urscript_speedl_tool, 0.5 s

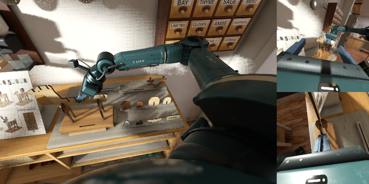R -248 360 337, -66 74 -11, -17 0 99, 5. L -490 261 173, 69 -10 72, 72 -1 -69, 110. Base. Head -40 44. Camera 540, 0 69 72, 100 0 0

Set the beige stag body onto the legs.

speedl(in_tool([-0.030, 0.001, 0.034, 0.00, 0.00, 0.00]), a=5) # right
rq_move(219) # right
speedl(in_tool([0.000, 0.000, 0.000, 0.00, 0.00, 0.00]), a=5) # left
rq_move(0) # left
set_base([0.000, 0.000, 0.000])
set_head([0.00, 0.00])
